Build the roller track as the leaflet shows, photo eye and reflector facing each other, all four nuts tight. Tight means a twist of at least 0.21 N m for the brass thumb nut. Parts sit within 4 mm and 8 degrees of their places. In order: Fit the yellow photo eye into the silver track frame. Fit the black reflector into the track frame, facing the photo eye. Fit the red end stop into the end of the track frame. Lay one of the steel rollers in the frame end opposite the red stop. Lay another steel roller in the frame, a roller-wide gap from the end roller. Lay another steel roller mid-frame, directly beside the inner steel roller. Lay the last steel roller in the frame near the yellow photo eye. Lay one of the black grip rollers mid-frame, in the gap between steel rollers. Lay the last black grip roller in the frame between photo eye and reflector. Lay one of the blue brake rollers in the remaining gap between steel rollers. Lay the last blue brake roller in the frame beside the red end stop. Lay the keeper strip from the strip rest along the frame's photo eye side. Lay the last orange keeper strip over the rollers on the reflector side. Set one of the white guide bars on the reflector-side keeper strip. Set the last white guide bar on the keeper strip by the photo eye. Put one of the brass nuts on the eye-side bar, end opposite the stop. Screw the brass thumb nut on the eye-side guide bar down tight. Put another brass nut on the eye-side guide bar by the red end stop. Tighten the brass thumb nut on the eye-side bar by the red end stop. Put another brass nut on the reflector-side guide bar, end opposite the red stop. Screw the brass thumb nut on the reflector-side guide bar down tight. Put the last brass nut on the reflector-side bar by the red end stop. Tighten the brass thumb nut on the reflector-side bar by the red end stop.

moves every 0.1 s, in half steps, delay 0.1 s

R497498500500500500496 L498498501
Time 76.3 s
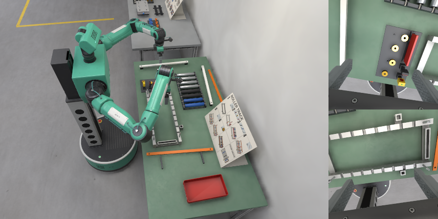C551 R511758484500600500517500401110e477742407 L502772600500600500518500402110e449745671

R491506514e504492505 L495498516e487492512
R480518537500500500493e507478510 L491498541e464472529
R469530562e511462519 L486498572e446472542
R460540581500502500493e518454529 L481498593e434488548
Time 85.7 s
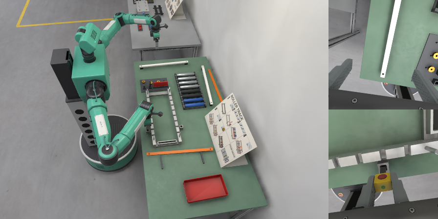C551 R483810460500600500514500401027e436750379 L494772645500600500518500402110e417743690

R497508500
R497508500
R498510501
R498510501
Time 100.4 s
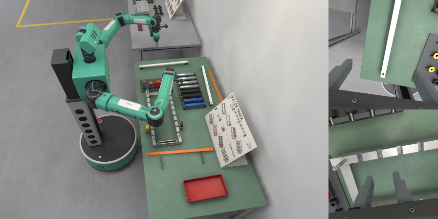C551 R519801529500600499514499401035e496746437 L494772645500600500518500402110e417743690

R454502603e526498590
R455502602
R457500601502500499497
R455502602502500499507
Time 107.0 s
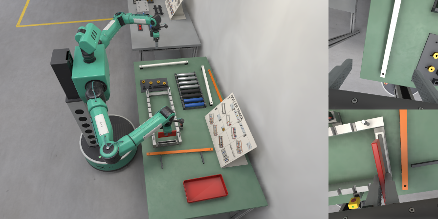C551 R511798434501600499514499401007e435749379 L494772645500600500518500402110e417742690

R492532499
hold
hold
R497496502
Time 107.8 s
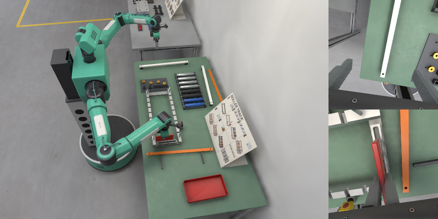C551 R512805434500600500514500401007e438750380 L494772645500600500518500402110e417742690

R515528504
R503516500
hold
hold
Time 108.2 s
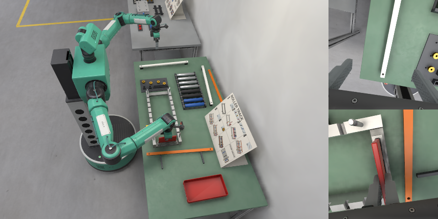C551 R515810435500600499514499401007e440751381 L495772645500600500518500402110e417742690

hold
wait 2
R497498502
hold
R497498502
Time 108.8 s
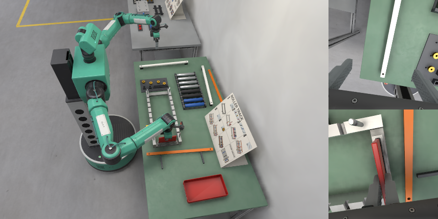C551 R515810435500600499514499401007e440751381 L494772645500600500518500402110e417742690

hold
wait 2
R497498500500498500500
R499502498
R499504496e504494499
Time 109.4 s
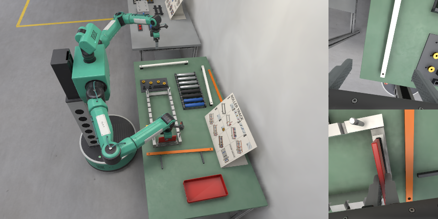C551 R515810435500600499514499401007e440751381 L494772645500600500518500402110e417742690

R499508498
R498508501
R498510501
R498508501
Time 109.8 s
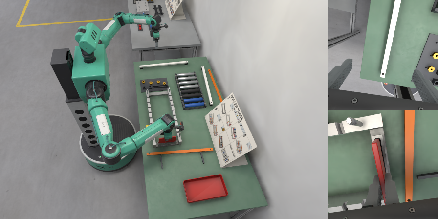C551 R515812435500600499515499401007e440750381 L494772645500600500518500402110e417742690

R497508500
R497508500
R498508501
R498510501
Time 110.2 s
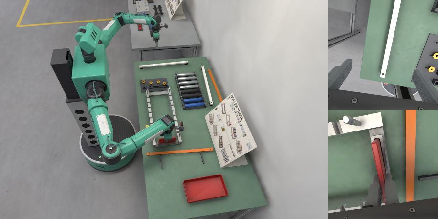C551 R515814435500600500515500401007e440751381 L494772645500600500518500402110e417742690

R498510501
R498506501
hold
R497498500
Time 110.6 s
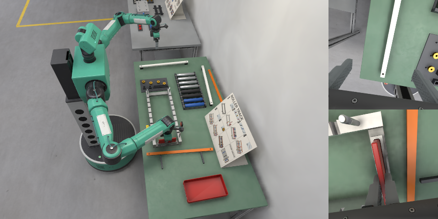C551 R515817435500600499515499401007e440751381 L494772645500600500518500402110e417742690

hold
hold
R498498501500500500515
hold
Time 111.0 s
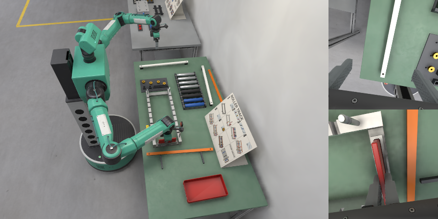C551 R515817435500600500515500401007e440751381 L494772645500600500518500402110e417742690

hold
hold
R497488500 L507506493500500500494
R497470500 L523518481
R499448498 L543532467500502500486
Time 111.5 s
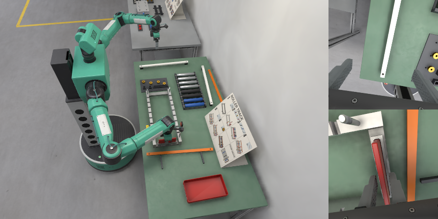C551 R515816435500600500515500401022e440751381 L495772644500600500518500402109e418742690

R500430500 L560542457
R501412502 L570550450500502500490
R498398501 L571552448
R498402501 L568552448499500498490
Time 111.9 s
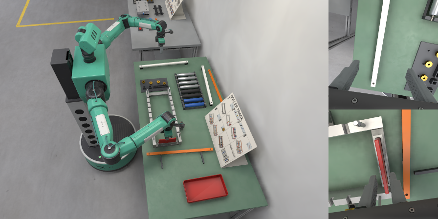C551 R516800435500600500515500401022e440748381 L509782635499600500517500401085e434746682

R498422501 L568552448
R498450501 L570552450500502497490
L570552450
R497494500 L570552450500502500490
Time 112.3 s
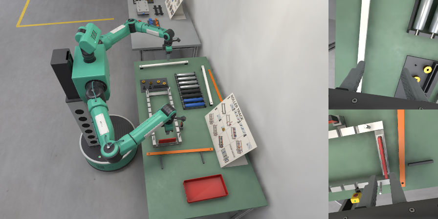C551 R516786435500600500515500401022e441747382 L522792625500600500517500401065e444749675

R497498500 L570552450
L571550451500502497490
L570550450e559518428
L562546455500500497495e550516432
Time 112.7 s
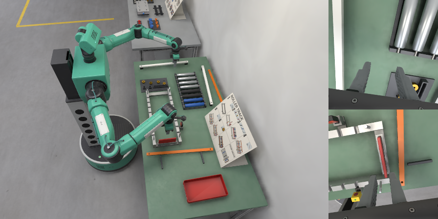C551 R516786435500600500515500401022e441747382 L539805613499600500515500401045e460755658

L547534466e539510445
Re505498504 L529520482499500498500
L511506495
hold
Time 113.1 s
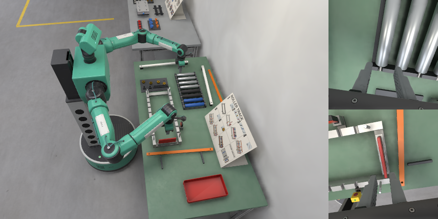C551 R516786435500600500515500401022e441747382 L548812607499600500515500401040e465756651

hold
hold
hold
hold
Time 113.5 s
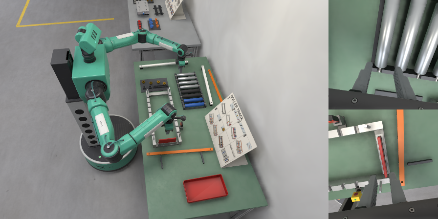C551 R516786435500600500515500401022e441746382 L548811607500600500515500401040e465756651

L500498503
hold
hold
hold
L516506505
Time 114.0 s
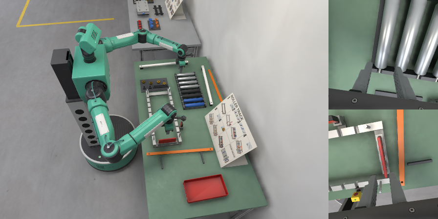C551 R516786435500600500515500401022e441746382 L548811607500600500515500401040e465756651

L536516509
L555530512
L563542511
L544548510
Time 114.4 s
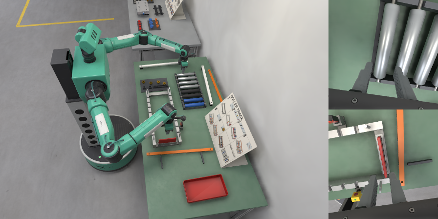C551 R516786435500600500515500401022e441746382 L555815609500600500515500401040e469757645

L519548506
L502540506
L497530502
L498514501
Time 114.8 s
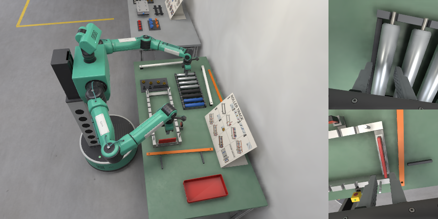C551 R516786435500600500515500401022e441746382 L561825610500600500515500401040e472762637

hold
hold
L496498501500500500460
hold
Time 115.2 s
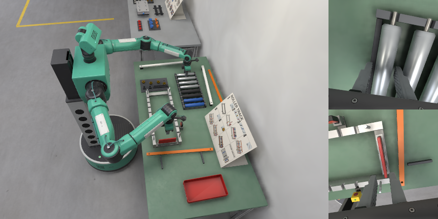C551 R516786435500600500515500401022e441746382 L562827610500600500515500401040e472763637

hold
hold
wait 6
L496478501
L492458496
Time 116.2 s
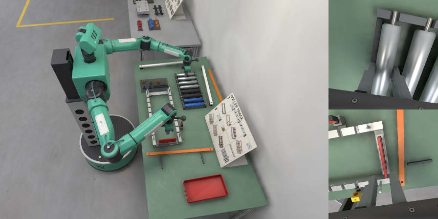C551 R516786435500600500515500401022e441746382 L561827610500600500515500401029e472763637

L478440476
L459436453
L446442436e494476519
L439454426e497480512
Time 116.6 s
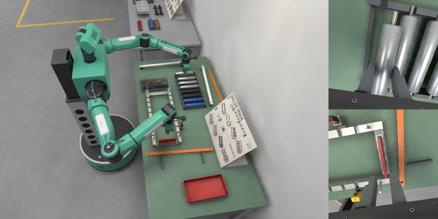C551 R516786435500600500515500401022e441747381 L555814601500600500515500401029e470758642

L435460421e499486506
L434460419e503490498
L435460421e506490491
L435460421e509484486
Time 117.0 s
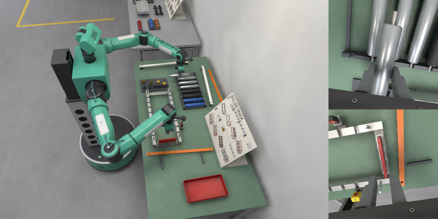C551 R516786435500600500515500401022e441747382 L544808586500600500515500401029e470756643

L435462421
L436462418
L436460418
L435460421
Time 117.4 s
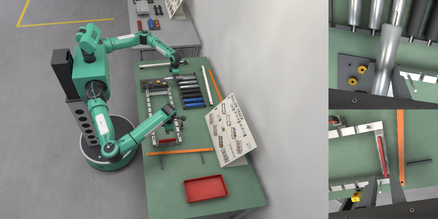C551 R516786435500600500515500401022e441746382 L531800569500600500515500401029e471753641

L435460421
L437462420
L436472418e519484454
L435490421
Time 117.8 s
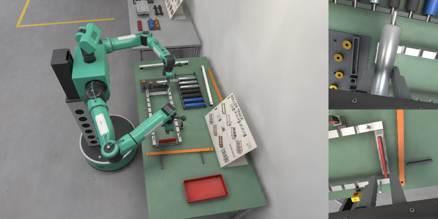C551 R516786435500600500515500401022e441746382 L518793552500600500515500401029e474750634

L445528434
L459560451500502500500
L477568475
L489554491
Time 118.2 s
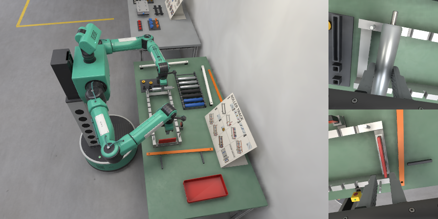C551 R516786435500600500515500401022e442747382 L508802539500600501514501401029e477755626

L494528499
hold
hold
hold
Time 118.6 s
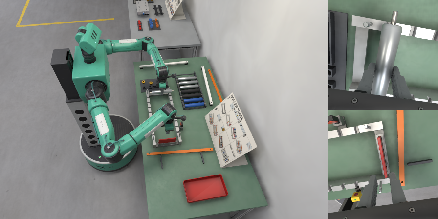C551 R516786435500600500515500401022e441747382 L508806538500600500514500401029e477757626

hold
L500496503
L501496504
hold
hold
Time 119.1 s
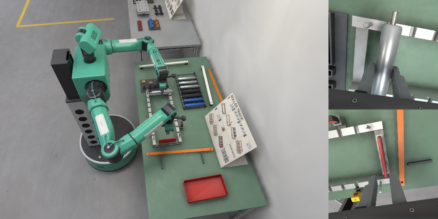C551 R516786435500600500515500401022e441747382 L508806539500600500514500401029e477757626

hold
L484514499
L470532497500498500500
L469546498
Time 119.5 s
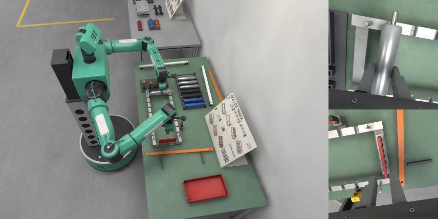C551 R516786435500600500515500401022e441747382 L506810538500600500515500401029e477759626

L479546498e497524500
L487542499e497520500
L496530501e499512498
L498522501
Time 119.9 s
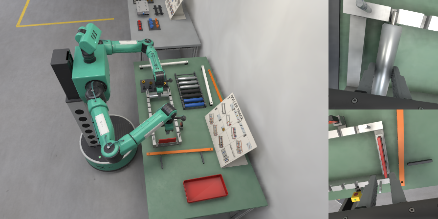C551 R516786435500600500515500401022e441746382 L503818538500600500515500401029e476763626

L497520502
L497510502
L498502501
hold
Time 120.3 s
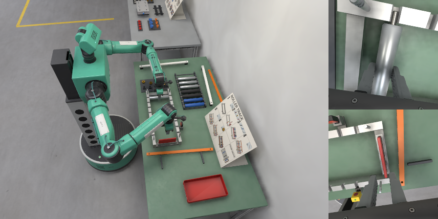C551 R516786435500600500515500401022e441747382 L503822538500600500515500401029e476765626

hold
L497498502499500498515
L497498502499500498510
hold
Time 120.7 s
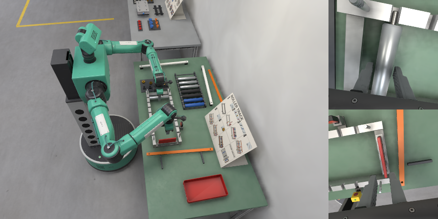C551 R516786435500600500515500401022e441747382 L503822538500600500515500401044e476765626

hold
L498496501
L498482501
L497464502
L495446506501500502500
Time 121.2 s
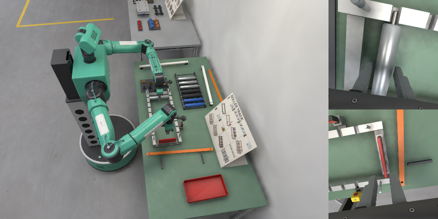C551 R516786435500600500515500401022e441747382 L503821538500600500515500401039e476764627

L489438515
L473440537
L458450558
L459464559
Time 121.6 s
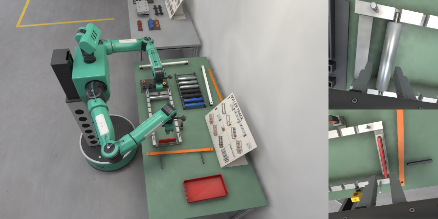C551 R516786435500600500515500401022e442747382 L500808543500600501515501401039e474758634

L470476544
L483488525
hold
hold
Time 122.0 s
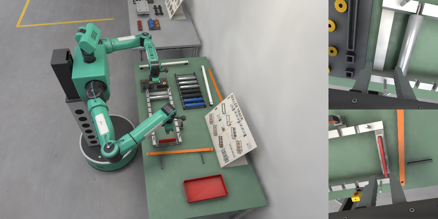C551 R516786435500600500515500401022e441747382 L495804550500600500515500401039e472757640

hold
hold
B501500494
B503499483
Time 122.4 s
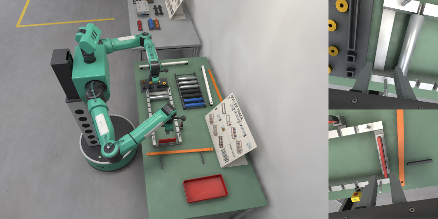C551 R515786434500600500514500401022e441747381 L495804550499600500515501401039e472757639

B506499469
B509498457
B511498446
B512497437
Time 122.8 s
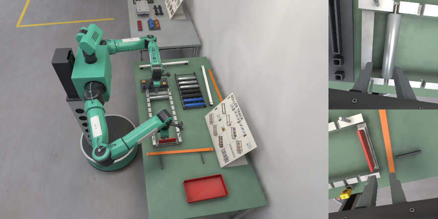C551 R508786421500600500505500400022e431747377 L499804538499600500505501400039e482757631

B514497430
B515496424
B515496421
B515496420
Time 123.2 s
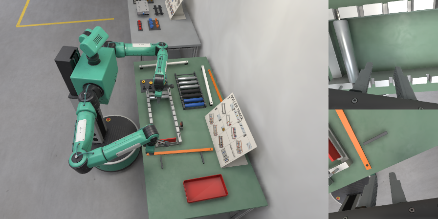C551 R489786395500600500484500401022e405747368 L503804512499600501485501401039e505757608

B516496421
B515496424
B514497429
B512497437
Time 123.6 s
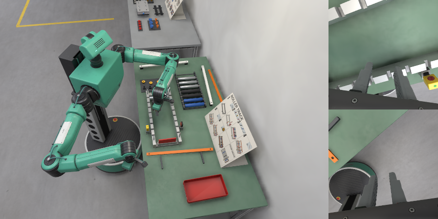C551 R458786370500600500460500408022e367747365 L501804480500600501461501408039e529757568

B510498446
B508498458
B506499470
B504499483
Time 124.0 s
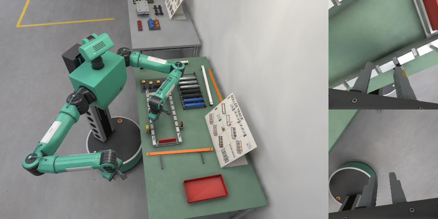C551 R441786361500600500449500414022e352747367 L497804465500600501450501413039e535757551

hold
hold
hold
hold
